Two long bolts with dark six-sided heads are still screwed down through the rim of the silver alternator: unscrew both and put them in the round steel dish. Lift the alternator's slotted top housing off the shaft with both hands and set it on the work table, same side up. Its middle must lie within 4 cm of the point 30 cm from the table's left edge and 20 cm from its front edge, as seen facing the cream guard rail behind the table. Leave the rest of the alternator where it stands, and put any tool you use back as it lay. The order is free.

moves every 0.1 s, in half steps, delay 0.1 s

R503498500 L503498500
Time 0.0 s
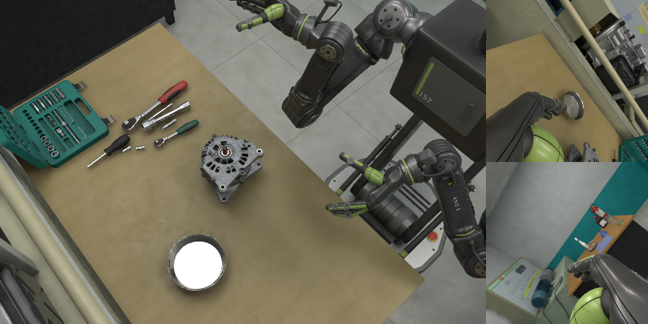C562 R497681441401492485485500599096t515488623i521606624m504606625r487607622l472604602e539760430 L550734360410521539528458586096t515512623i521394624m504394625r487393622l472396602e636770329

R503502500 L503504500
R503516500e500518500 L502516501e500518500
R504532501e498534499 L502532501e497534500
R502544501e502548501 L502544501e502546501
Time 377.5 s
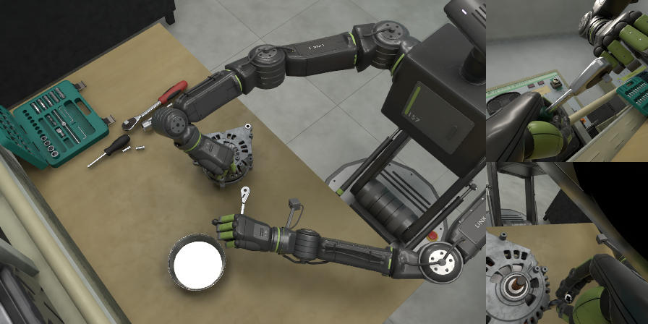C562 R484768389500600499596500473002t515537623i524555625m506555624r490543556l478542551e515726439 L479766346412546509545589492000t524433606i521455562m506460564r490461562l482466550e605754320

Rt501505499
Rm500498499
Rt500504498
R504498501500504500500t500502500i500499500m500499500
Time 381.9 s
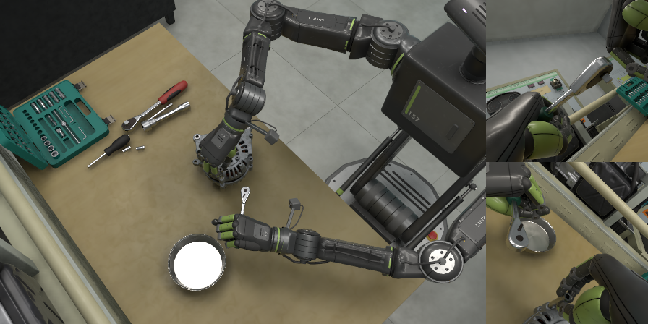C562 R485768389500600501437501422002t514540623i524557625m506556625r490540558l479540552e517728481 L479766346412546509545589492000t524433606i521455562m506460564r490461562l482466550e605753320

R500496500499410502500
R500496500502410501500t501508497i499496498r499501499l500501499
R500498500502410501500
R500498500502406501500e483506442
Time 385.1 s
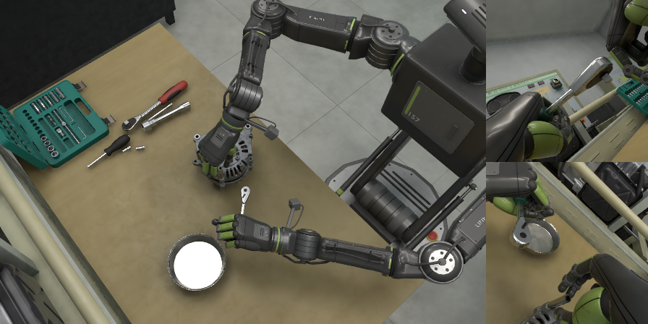C562 R485768389500600500417500444020t515530624i524565625m506565626r490540566l478539559e517727478 L479766346412546509545589492000t524433606i521455562m506460564r490461562l482466550e605754320

R503498497498606499500e482488421
R501498498498608499500
R502498501501608498500
R503498500501582498500
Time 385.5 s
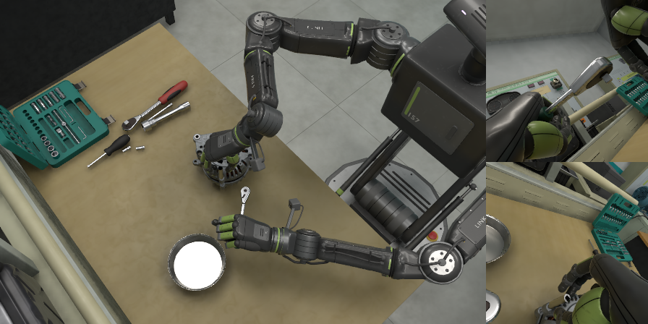C562 R485768389500600499402500519020t515530624i524565625m506565626r490540566l478539559e513726461 L479766346412546509545589492000t524433606i521455562m506460564r490461562l482466550e605754320

R504498501503538500500
R503498503503510500500
hold
Rm500498499
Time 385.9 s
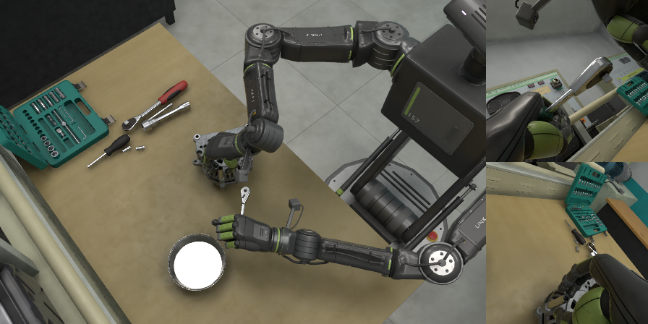C562 R485768389499600500407499536020t515530624i524565625m506565626r490540566l478539559e513726456 L479766346412546509545589492000t524433606i521455562m506460564r490461562l482466550e605754320

Rt500503500i500496500m500494499
Rm500495500
Rt500503500i500495500m500496500
Rt500503500i500495500m500496500
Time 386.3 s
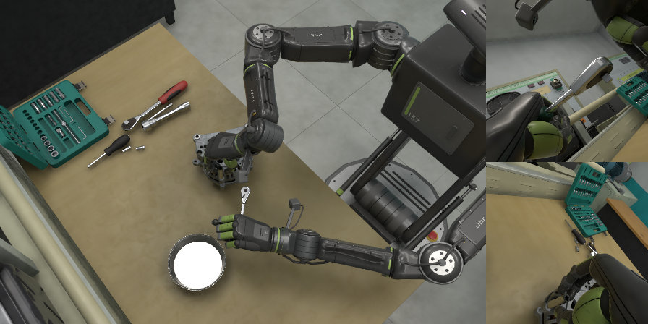C562 R485768389500600500407499536012t515532624i524561625m506559625r490540566l478539559e513726456 L479766346412546509545589492000t524433606i521455562m506460564r490461562l482466550e605754320

Ri500496500m500497500
Rt500503500
Rt500503500
Rt500502500i500498500m500499500
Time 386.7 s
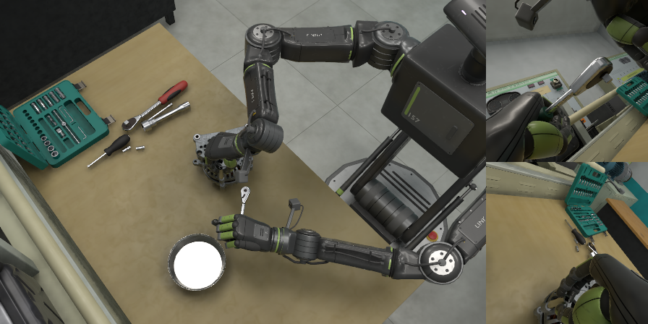C562 R485768389500600500407500535006t515535624i524557625m506556625r490540566l478539559e513726456 L479766346412546509545589492000t524433606i521455562m506460564r490461562l482466550e605754320

Rt501505499i499496499m500496499r500500498l501500498
Rt501504499m500497499r500500497
R503496500500472500500i499498499r500500497l501500497
R503496500500428500500i500498499r500500497e504498565
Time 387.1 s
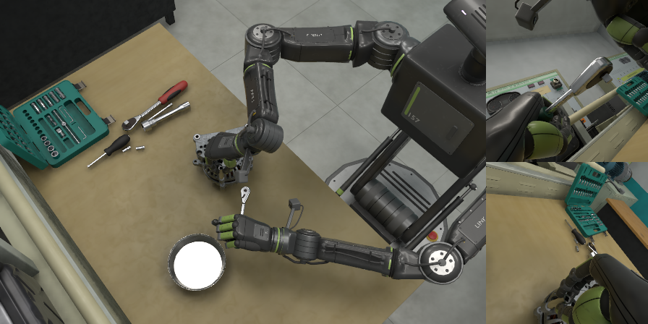C562 R485768389500600500404500528004t515536624i523556625m507555625r490540563l479539557e513726458 L479766345412546509545589492000t524433606i521455562m506460564r490461562l482466550e605754320

R503496503502402501500t500505498i500497499r500500497l500500498
R504496501502392501500t499506498i499496499r500500497l500500498
R504498501502392501500t499507497i499495498m500498499r500500497l500500498
R503498500499396502500t499508498l500501498e517504568
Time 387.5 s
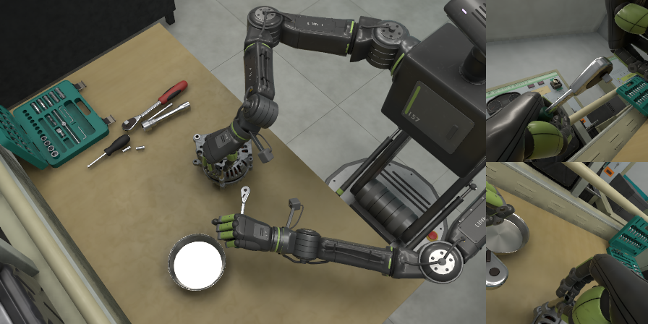C562 R485768389500600501411501455003t516537624i524556625m506554625r490540560l479539554e516727476 L479766346412546509545589492000t524433606i521455562m506460564r490461562l482466550e605754320

R503496500499402502500t499508497i499494498m499497498r500501497l500501498
R503496500499406502500i499495498l500501498
R500498500499408502500t501507497
R499496502500410500500i499497499r499501499l500501499
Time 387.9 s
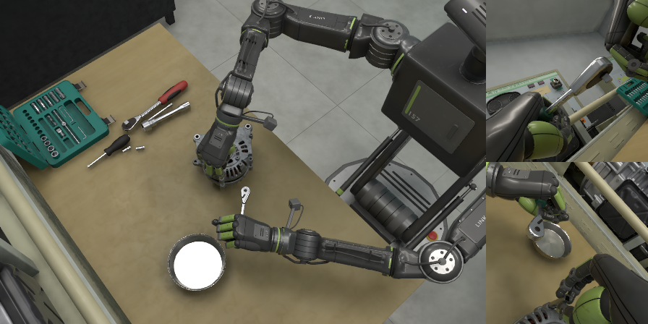C562 R485768389500600500462500407002t514538623i524554625m506555624r490541557l479541552e518728482 L479766346412546509545589492000t524433606i521455562m506460564r490461562l482466550e605753320

R500498500502410501500
R500498500502408501500
R500500500502402501500t502507498i499496498r500501499
R501500498502396501500
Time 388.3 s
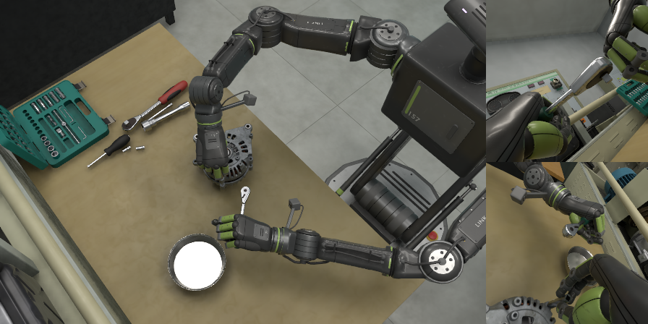C562 R484768389500600500530500405002t515538623i524556625m506554624r490542556l478541551e515731472 L479766346412546509545589492000t524433606i521455562m506460564r490461562l482466550e605753320

R501498498502392501500e486490385
R503498500503390503500
R503498500503390503500
R503498500503416503500
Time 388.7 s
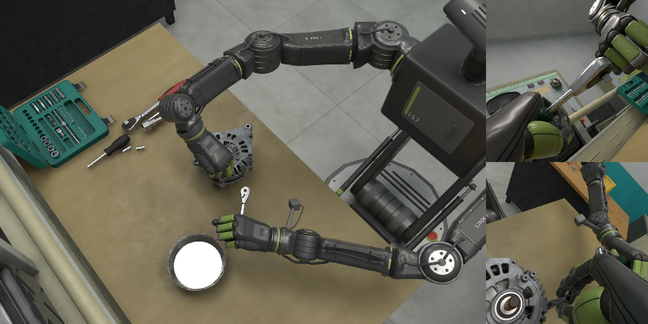C562 R484767389500600499590499456002t515538623i524555624m506554624r490542556l478542551e513728446 L479766346412546509545589492000t524433606i521455562m506460564r490461562l482466550e605754320

R504496501503458503500
hold
hold
hold
